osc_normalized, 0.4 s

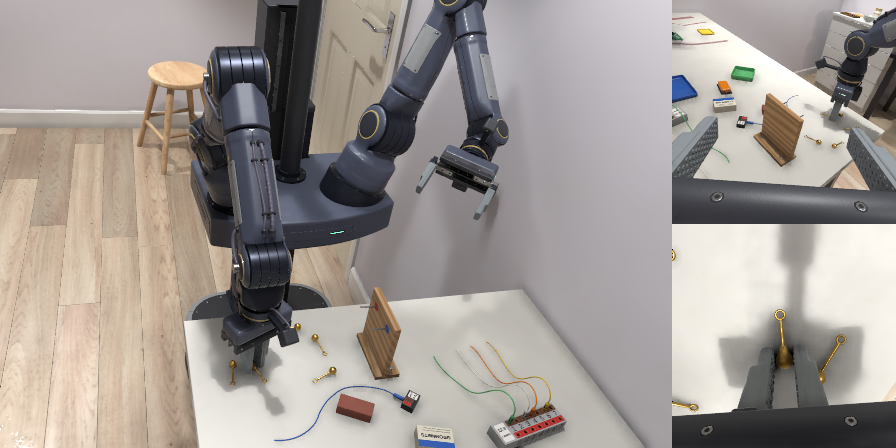R 531 -240 794, -1 0 -100, 34 -94 0, 16. L 421 158 1028, 64 -72 -26, -73 -67 8, 110. Camera 1208 -480 1608, -73 38 -57, 36 92 15

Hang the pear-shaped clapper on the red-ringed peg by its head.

[0.003, 0.008, 0.061, 0.023, -0.009, 0.020, 1.00, 0.000, 0.000, 0.000, 0.000, 0.000, 0.000, -1.00]
